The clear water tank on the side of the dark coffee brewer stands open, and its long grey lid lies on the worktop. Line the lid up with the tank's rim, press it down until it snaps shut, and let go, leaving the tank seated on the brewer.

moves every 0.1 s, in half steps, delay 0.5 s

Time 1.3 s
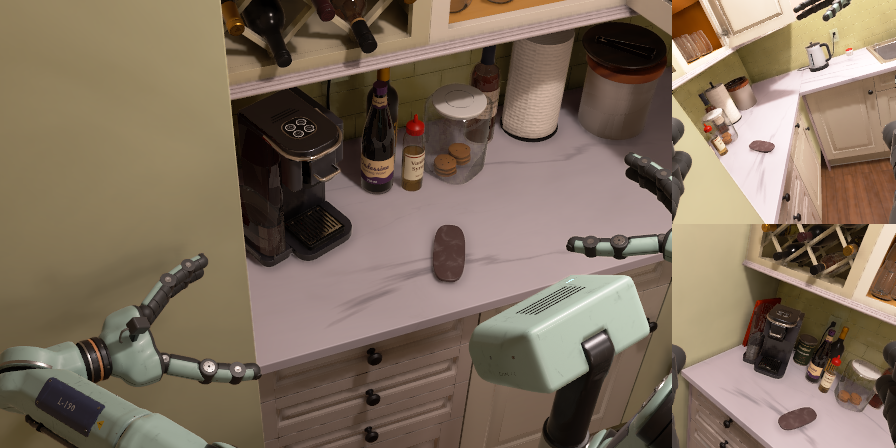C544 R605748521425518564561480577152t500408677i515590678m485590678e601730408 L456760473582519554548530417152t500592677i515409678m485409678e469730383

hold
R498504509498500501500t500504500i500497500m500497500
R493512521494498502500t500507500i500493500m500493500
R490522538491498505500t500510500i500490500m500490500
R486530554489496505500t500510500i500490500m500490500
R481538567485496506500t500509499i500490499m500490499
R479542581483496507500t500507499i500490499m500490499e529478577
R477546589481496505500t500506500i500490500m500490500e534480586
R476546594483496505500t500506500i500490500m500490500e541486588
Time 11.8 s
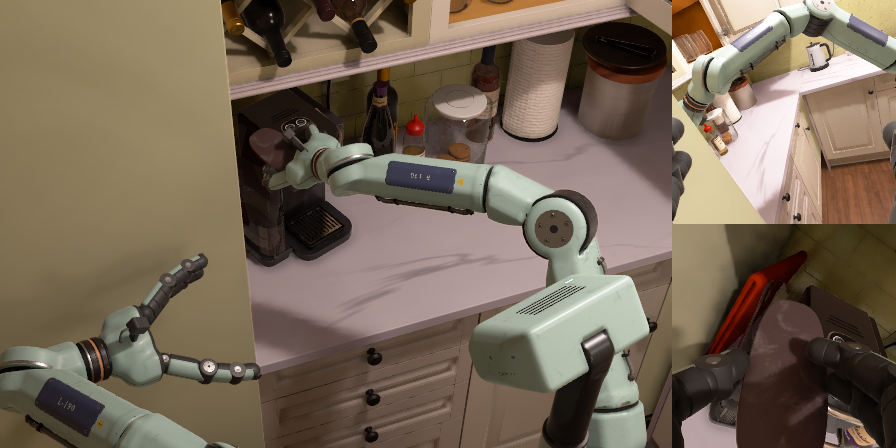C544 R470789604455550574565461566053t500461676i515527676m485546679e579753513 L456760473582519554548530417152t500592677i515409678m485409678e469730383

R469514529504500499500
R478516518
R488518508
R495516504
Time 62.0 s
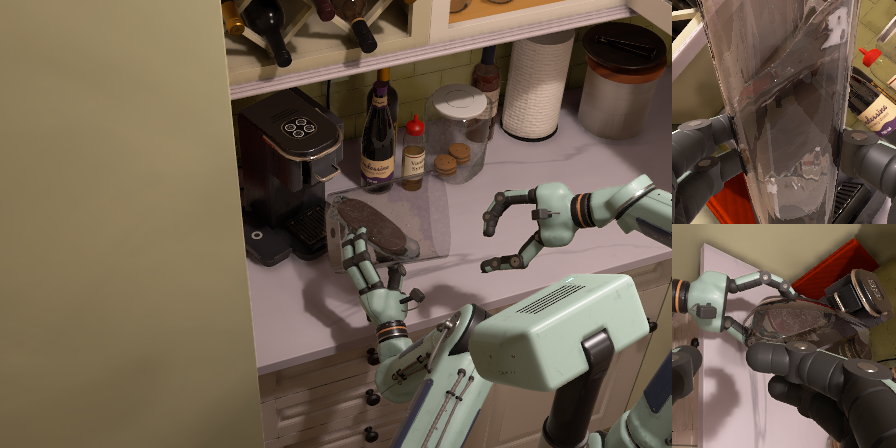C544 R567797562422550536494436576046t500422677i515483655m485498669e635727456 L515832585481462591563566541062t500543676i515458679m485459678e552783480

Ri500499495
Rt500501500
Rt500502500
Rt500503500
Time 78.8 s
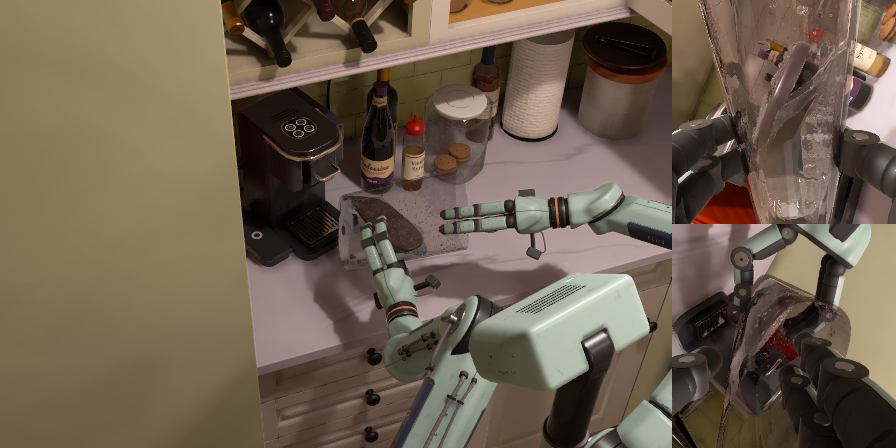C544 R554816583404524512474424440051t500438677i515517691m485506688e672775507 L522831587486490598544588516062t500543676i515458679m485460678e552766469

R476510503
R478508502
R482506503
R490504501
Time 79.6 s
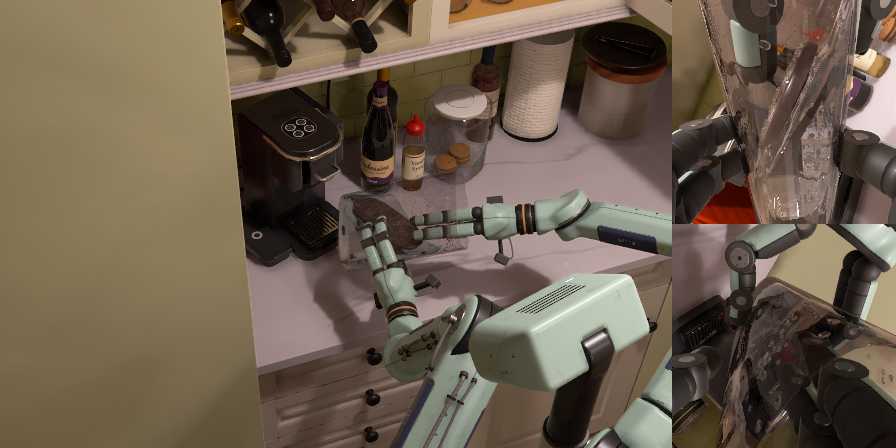C544 R541822585404524512474424440051t500438677i515517691m485506688e667781515 L522831587486490598544588516062t500543676i515458679m485460678e552766469

hold
hold
hold
hold
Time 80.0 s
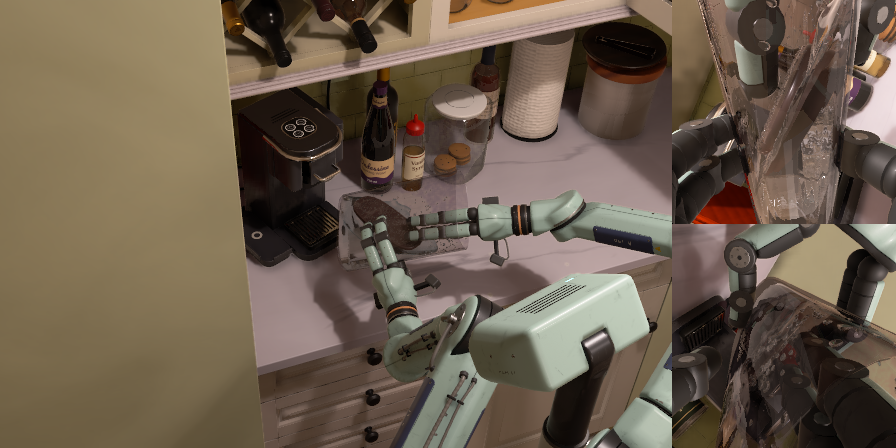C544 R540823585404524512474424440051t500438677i515517691m485506688e667781515 L522831587486490598544588516062t500543676i515458679m485460678e552766469

hold
R496500499
R492502500502498499500
R494504502503498497500
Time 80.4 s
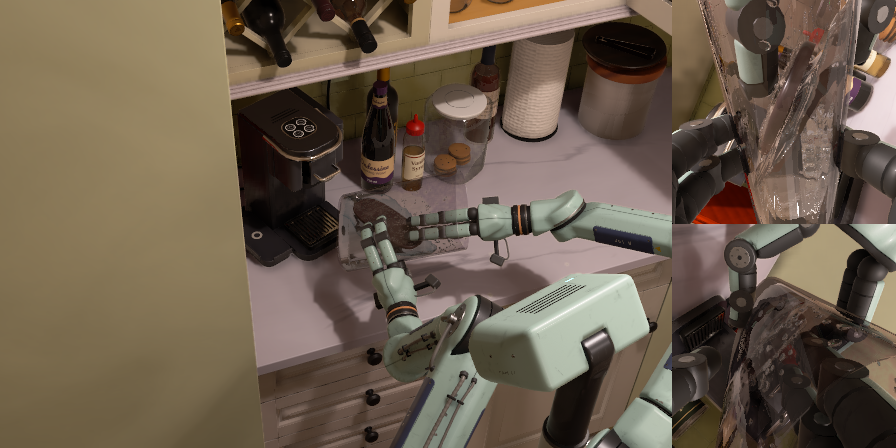C544 R540823585404524512474424440051t500438677i515518691m485506688e667781515 L522831587486490598544588516062t500543676i515458679m485460678e552766470

R499504502501500496500
R502502501501502496500
R502502499501502496500
R502504499501502496500
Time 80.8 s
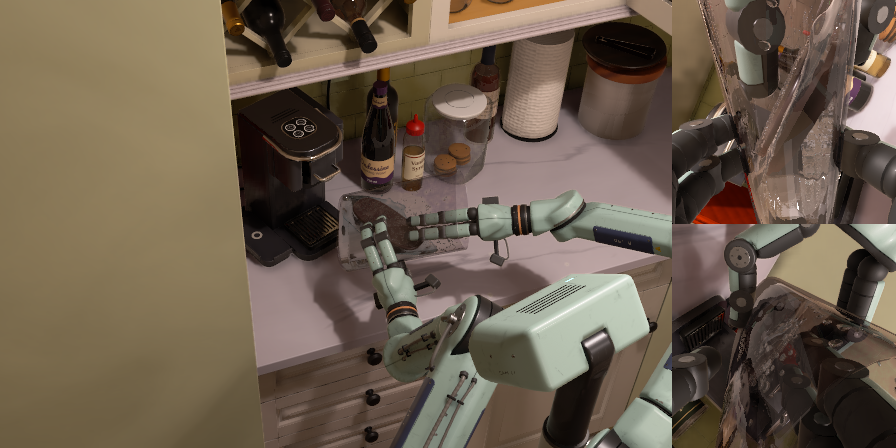C544 R540823585404524512474424440051t500438677i515518691m485506688e666781516 L522831587486490598544588516062t500543676i515458679m485460678e552766469

R502502499499502496500
R502502499499502496500
R502502501500500494500
R506502500498498494500
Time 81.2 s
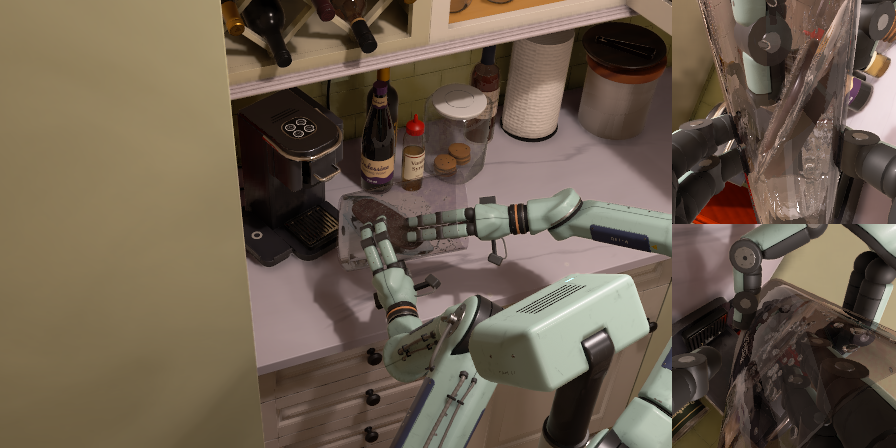C544 R539824586404526512472426439051t500438677i515518691m485506688e665780516 L522831587486490598544588516062t500543676i515458679m485460678e552766470

R511498501496498495500
R513496503496496493500
R515494502496494493500
R515492502496492493500
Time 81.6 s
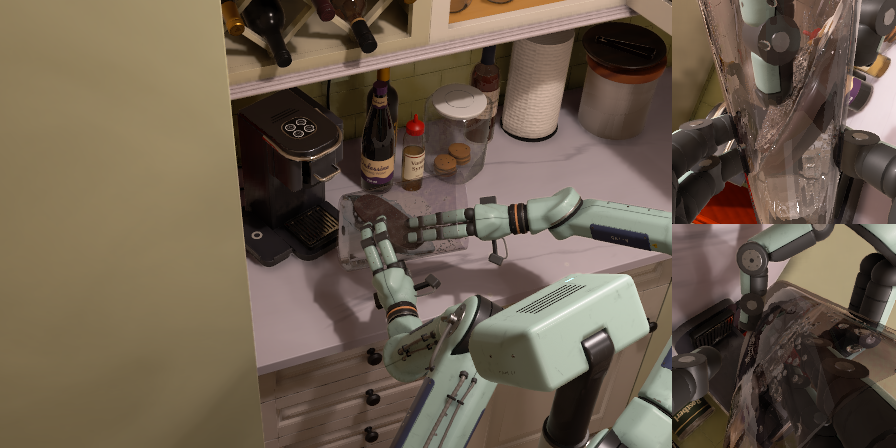C544 R540825586405529513469427440051t500438677i515518691m485506688e664777515 L522831587486490598544588516062t500543676i515458679m485460678e552766470

R517494502496492493500
R519492501496492495500
R519490501495490495500
R519490501495490495500
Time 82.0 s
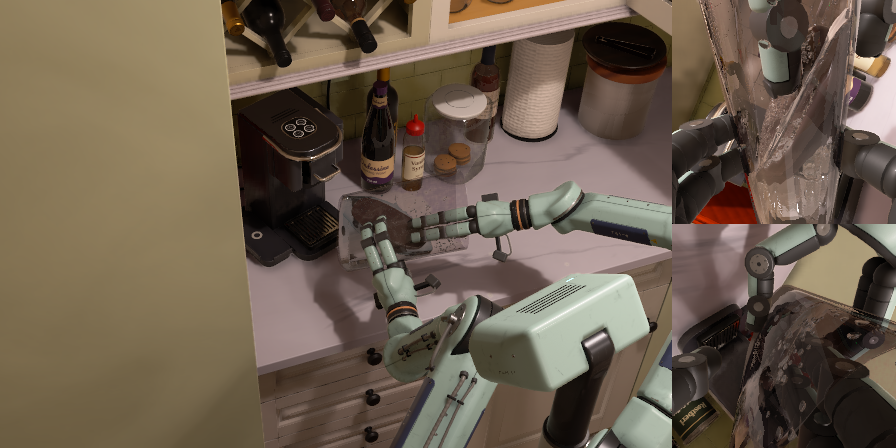C544 R542825587407534510467427441052t500438677i515518691m485506688e661773515 L522831587486490598544588516062t500544676i515458679m485460678e552766469

R517490502495490495500
R513492501497492497500
R510494499497494497500
hold
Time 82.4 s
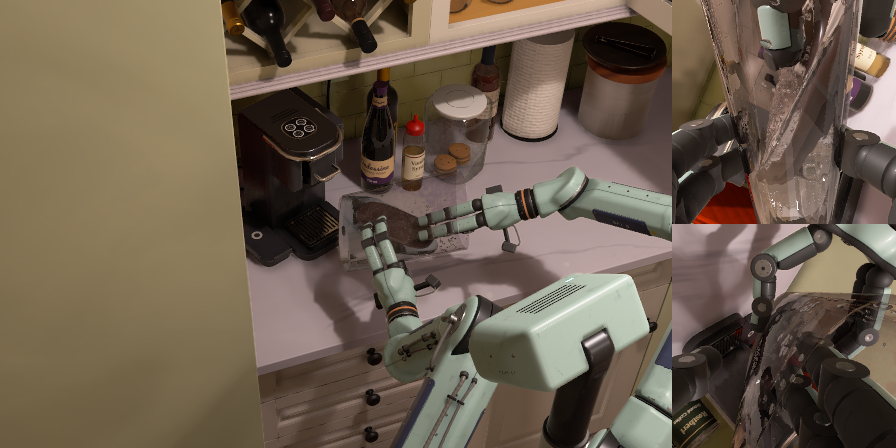C544 R546823587408538504467426441052t500438677i515519691m485507688e659771515 L522831587486490598544589516062t500544676i515459679m485460678e552766469

hold
hold
hold
hold
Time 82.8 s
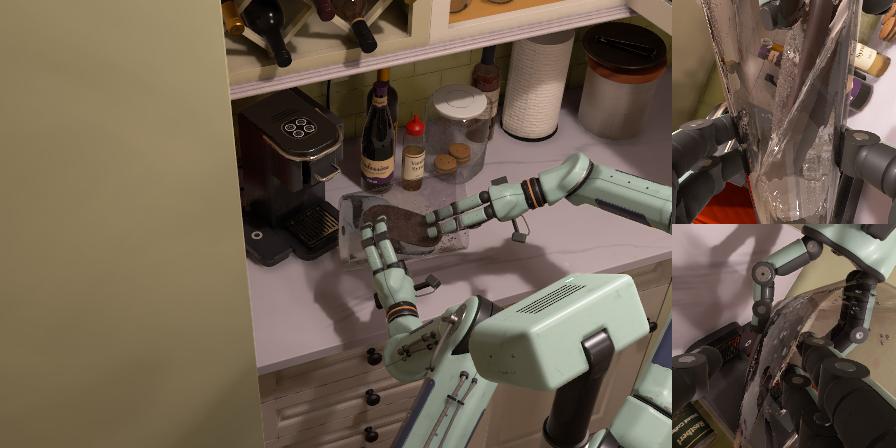C544 R549822588409541496469425442052t500438677i515519691m485507688e657771516 L522831587486490598544589516062t500544676i515459679m485460678e552766469

hold
hold
hold
R499498498
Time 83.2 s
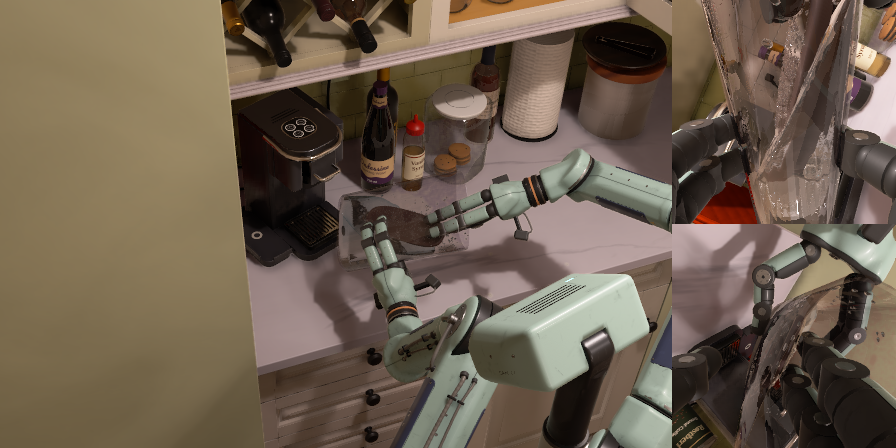C544 R550821588409541495469425442052t500438677i515519691m485507688e657771516 L522831587486490598544589516062t500544676i515459679m485460678e552766470

R495490495501502504500
R488486493502502508500
R485490492505506509500m500501500
R484498494507512511500m500501500
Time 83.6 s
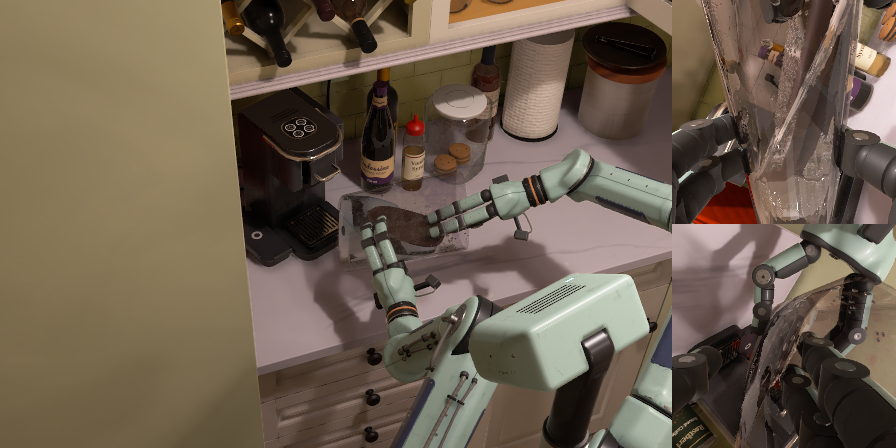C544 R550821588409541495469425442052t500438677i515519691m485507688e657771516 L522831587486490598544589516062t500544676i515459679m485460678e552766469

R484502494510516512500e525508487
R482506495510516514500m500504501e528518490
R482508497510516512500e531530493
R487506497509514510500e534538497
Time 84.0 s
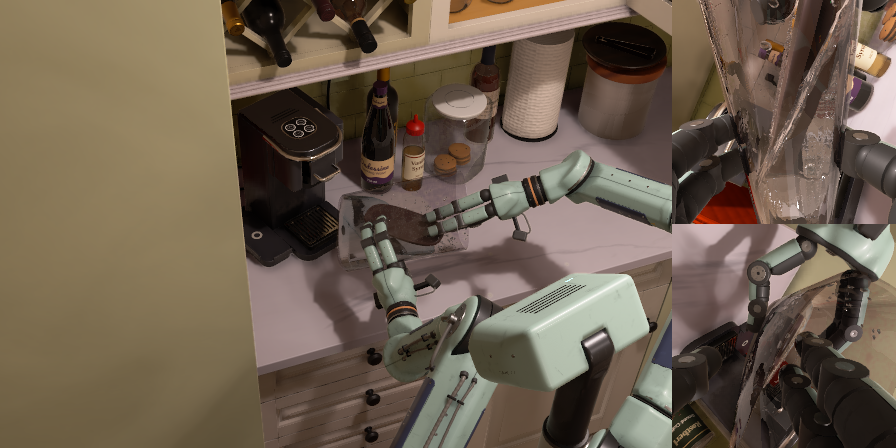C544 R548820587408538497471424441051t500438677i515518691m485506688e658771516 L522831587486489598544588516062t500544676i515459679m485460678e552766469

R493504496506512507500e528532496
R497506497503508503500
R499506498502506499500
R502506501501504498500
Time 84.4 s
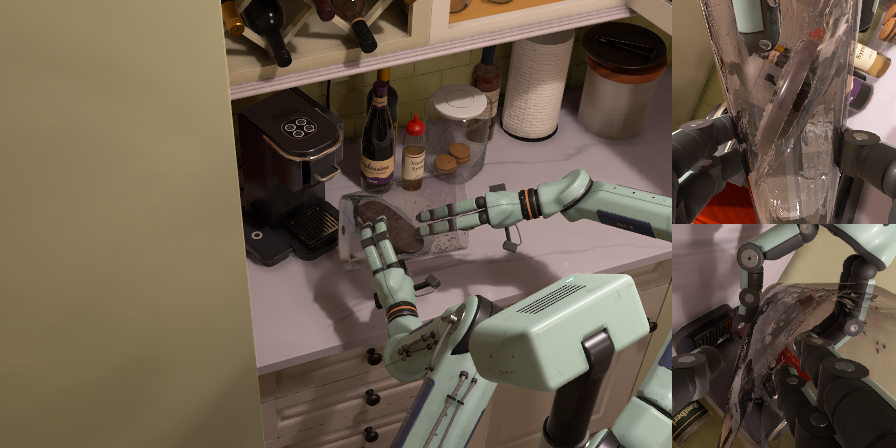C544 R544821586405530509471426440049t500438677i515518691m485501687e664775513 L522831587486490598544588516062t500544676i515459679m485460678e552766469

R502506499501502496500
R504506501501502496500
R502506501501502496500
R504504501501502496500
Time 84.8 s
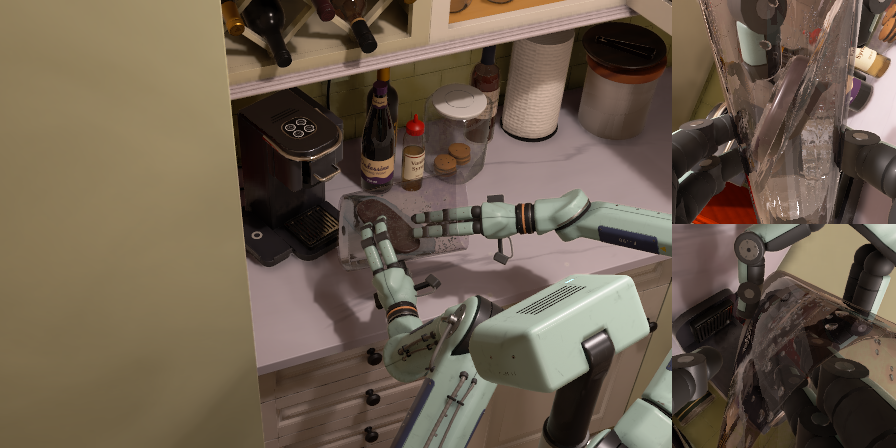C544 R543822587405526518469427439049t500438677i515518691m485503687e668779513 L522831587486490598544588516062t500544676i515459679m485460678e552766469

R510498497498500494500
R517492495498500494500
R521488494498498494500
R523486494496496495500
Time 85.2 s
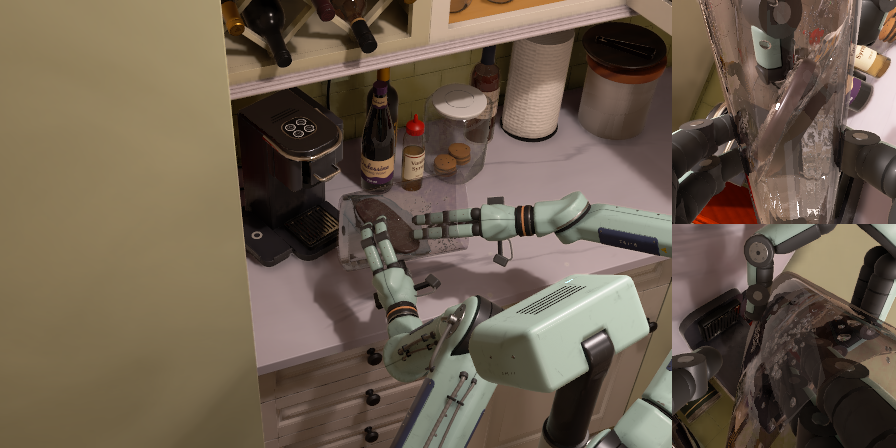C544 R543824587406528520466428439049t500438677i515518691m485503687e668778512 L522831587486490598544588516062t500544676i515459679m485460678e552766469

R524486496496496495500
R524488496496498495500
R522488496499498496500
R518488497499498496500
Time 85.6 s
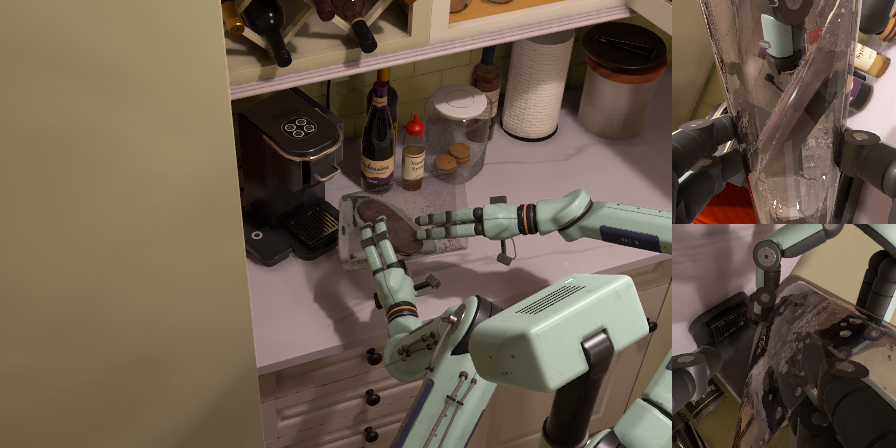C544 R546823587407532520463429440049t500438677i515518691m485503687e667773510 L522831587486490598544588516062t500544676i515459679m485460678e552766469

R510492497
hold
hold
hold
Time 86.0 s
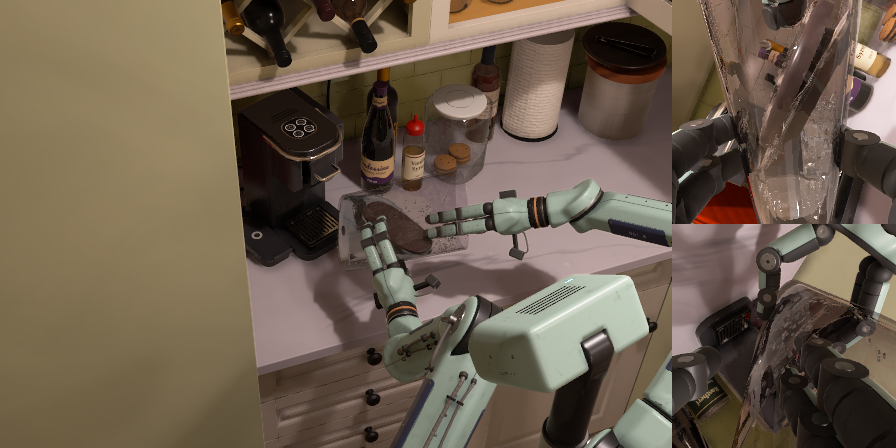C544 R551821586408536517461429441049t500438677i515518691m485503687e666768506 L522831587486490598544588516062t500544676i515459679m485460678e552766469

hold
hold
hold
hold
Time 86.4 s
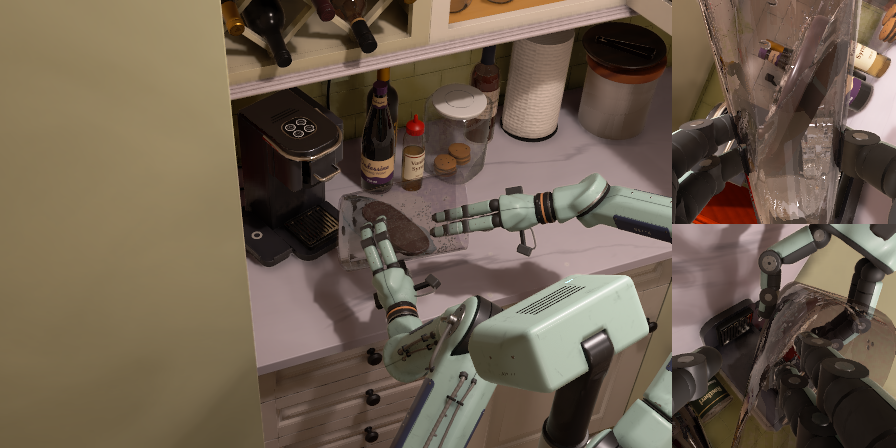C544 R553820586409537516461429441049t500438677i515518691m485503687e666767505 L522831587486490598544588516062t500544676i515459679m485460678e552766469

hold
hold
hold
hold
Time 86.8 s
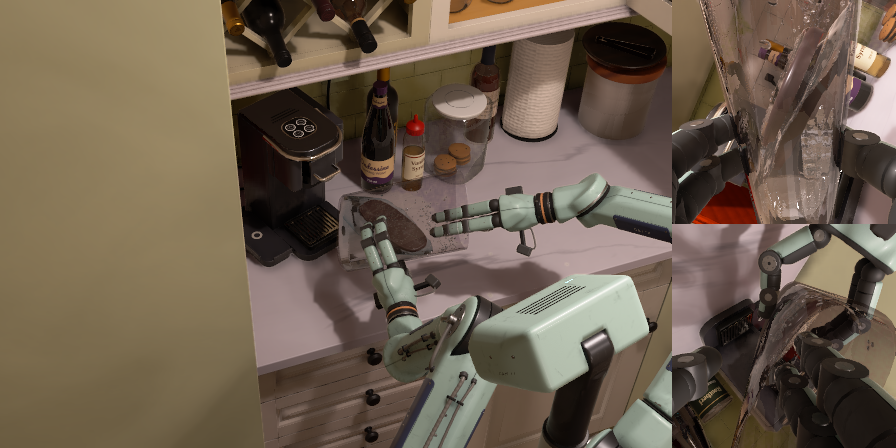C544 R553820586409537516461429441049t500438677i515518691m485503687e666767505 L522831587486490598544588516062t500544676i515459679m485460678e552766469

hold
hold
hold
hold
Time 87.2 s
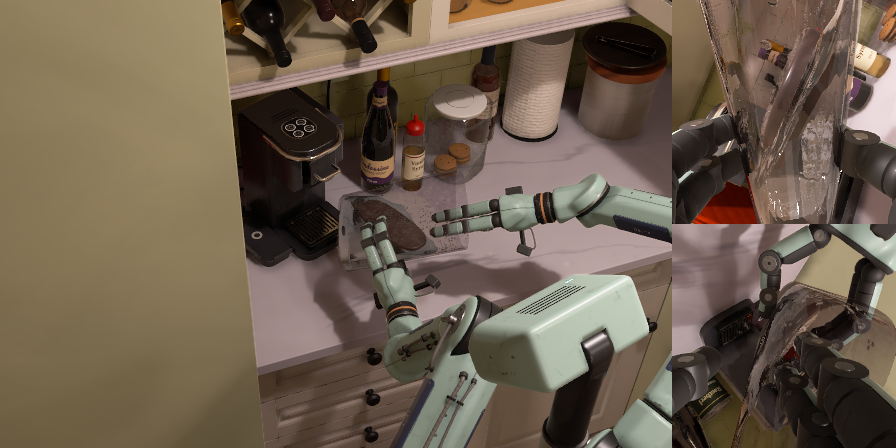C544 R553820586409537516461429441050t500438677i515518691m485503687e666767505 L522831587486490598544588516062t500544676i515459679m485460678e552766469

hold
hold
hold
hold
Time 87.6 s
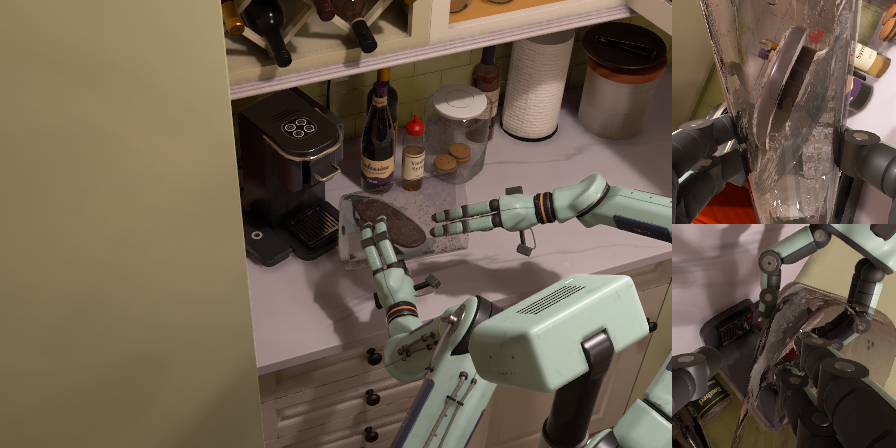C544 R553820586409537516461429441050t500438677i515518691m485503687e666767505 L522831587486490598544588516062t500544676i515459679m485460678e552766469

hold
hold
hold
hold
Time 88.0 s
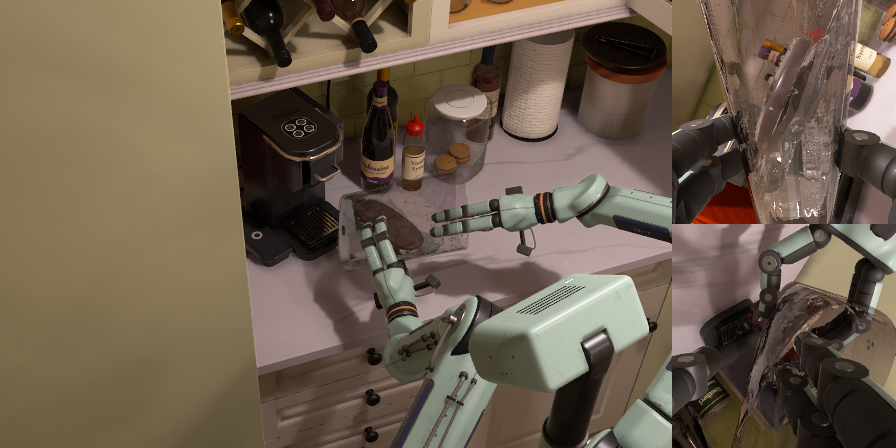C544 R553820586409537516461429441050t500438677i515518691m485503687e666767505 L522831587486490598544588516062t500544676i515459679m485460678e552766469

hold
hold
hold
hold
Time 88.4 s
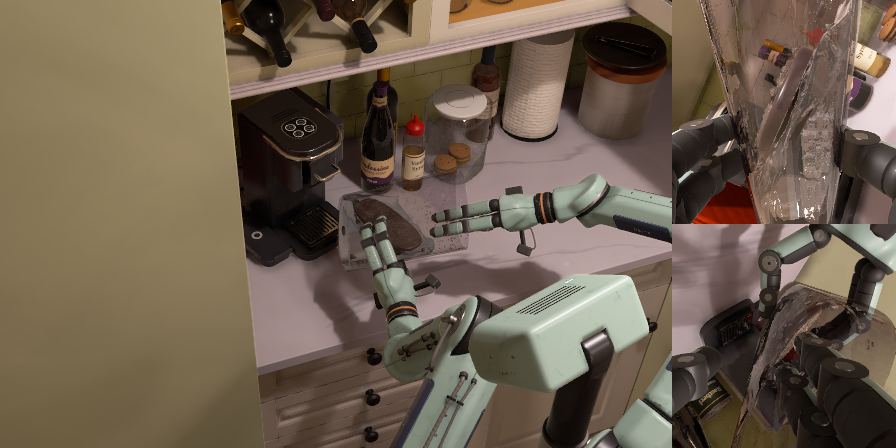C544 R553820586409537516461429441050t500438677i515518691m485503687e666767505 L522831587486490598544588516062t500544676i515459679m485460678e552766469

hold
hold
hold
hold
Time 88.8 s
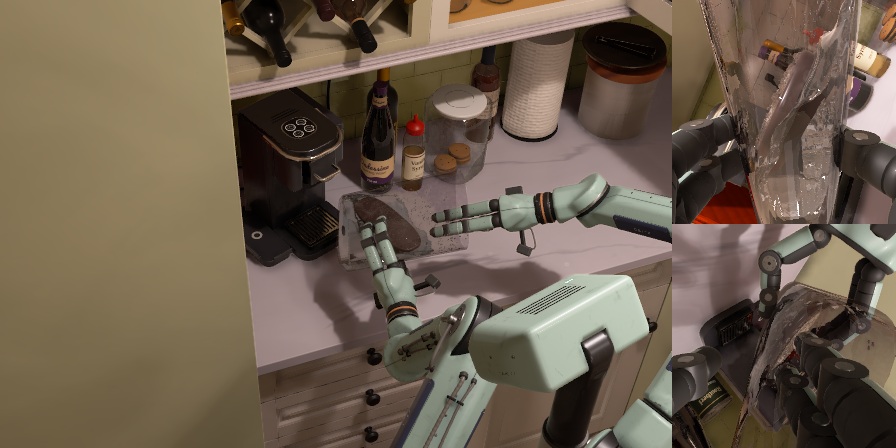C544 R553820586409537516461429441050t500438677i515518691m485503687e666767505 L522831587486490598544588516062t500544676i515459679m485460678e552766469

hold
hold
hold
hold
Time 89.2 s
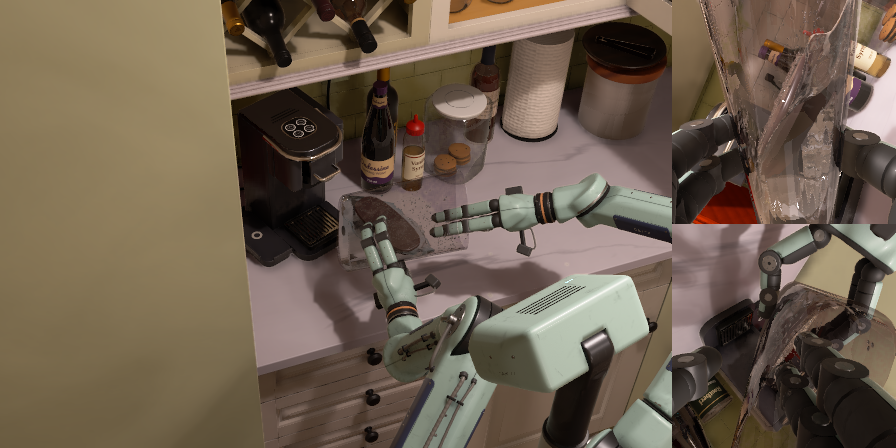C544 R553820586409537516461429441050t500438677i515518691m485503687e666767505 L522831587486490598544588516062t500544676i515459679m485460678e552766469

hold
hold
hold
hold
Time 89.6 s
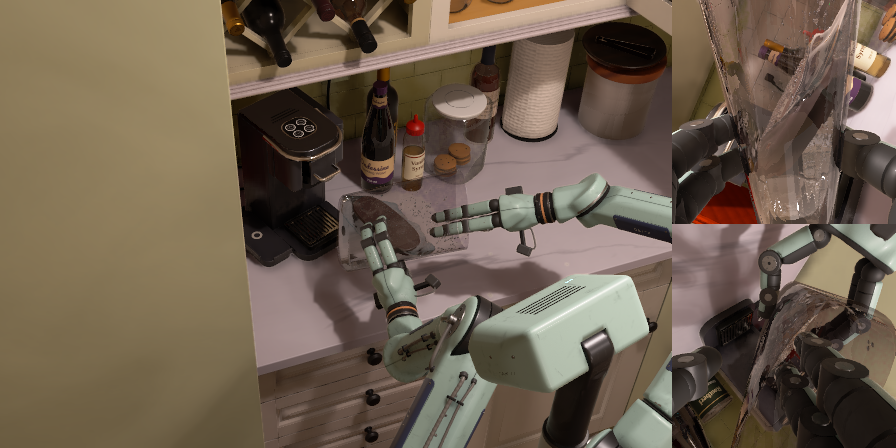C544 R553820586409537516461429441050t500438677i515518691m485503687e666767505 L522831587486490598544588516062t500544676i515459679m485460678e552766469

hold
R495498495499498504500
R490498492500496508500
R485498492501496512500
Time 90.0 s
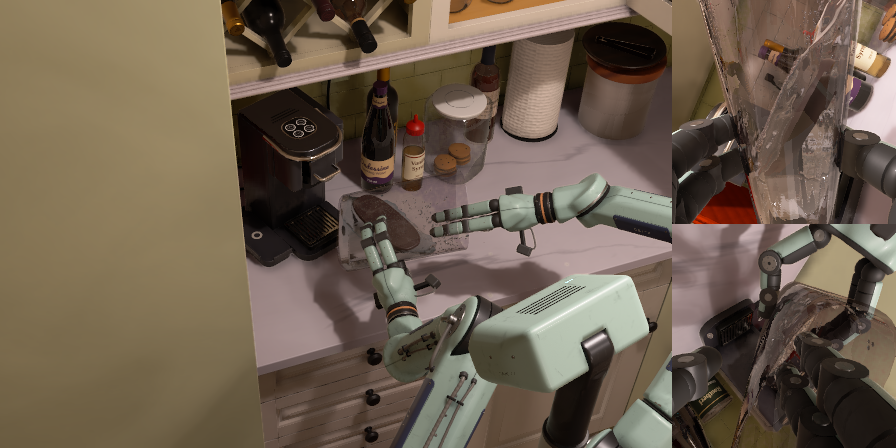C544 R553820586409537516461429441050t500438677i515518691m485503688e666767505 L522831587486490598544588516062t500544676i515459679m485460678e552766469

R483498490501496512500
R479500491501496512500
R476502494499496513500
R474506497501496510500
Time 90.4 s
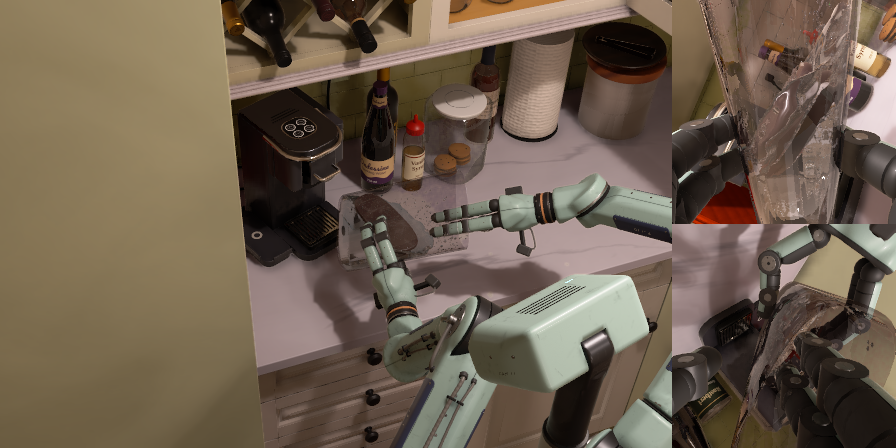C544 R552820585408535515463428441050t500438677i515518691m485503688e667769506 L522831587486490598544588516062t500544676i515459679m485460678e552766469

R473510501
R472510504501500502500
R474510503499500502500
R478510502
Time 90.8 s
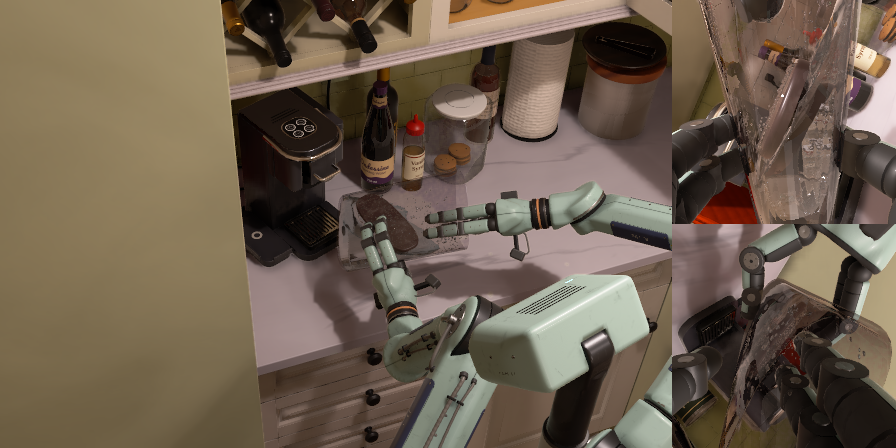C544 R548819584405527513471426439050t500438677i515518691m485503688e669777510 L522831587486490598544588516062t500544676i515459679m485460678e552766469

R482508503501500502500
R488504501
R496500499
hold
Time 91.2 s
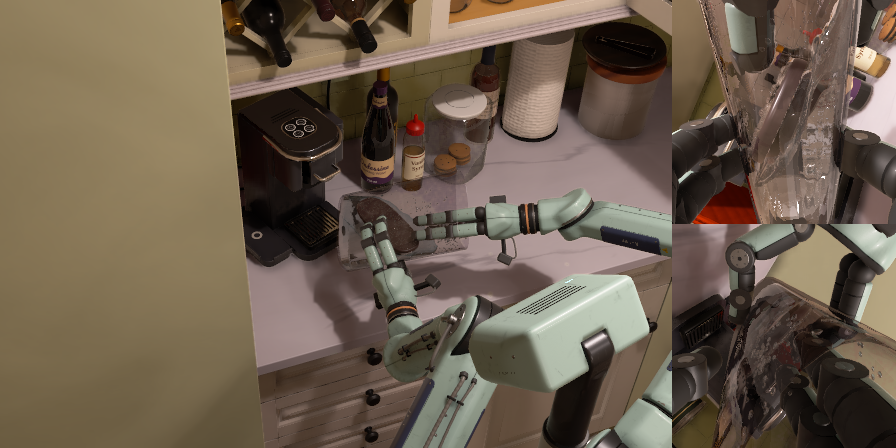C544 R542822584403523511475425439050t500438677i515518691m485503688e668782515 L522831587486490598544588516062t500544676i515459679m485460678e552766469

hold
hold
hold
hold
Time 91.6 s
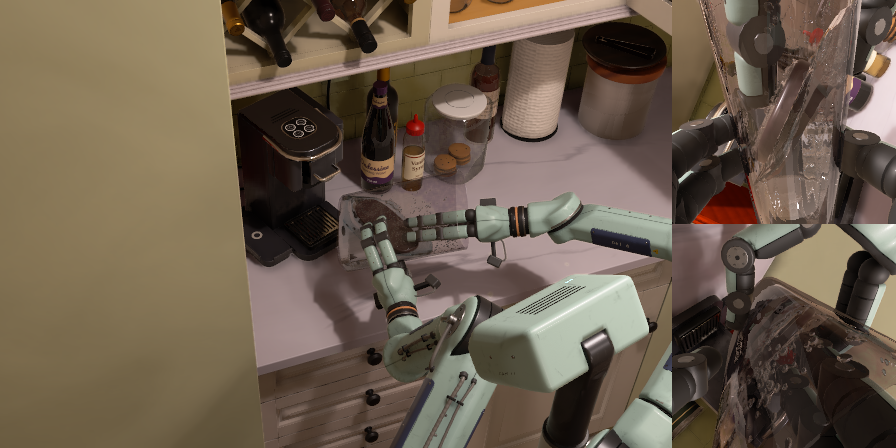C544 R539823585403522511476425439050t500438677i515518691m485503688e667784517 L522831587486490598544588516062t500544676i515459679m485460678e552766469

hold
R502500499501500498500
R502502499503500497500
R502502499503500497500
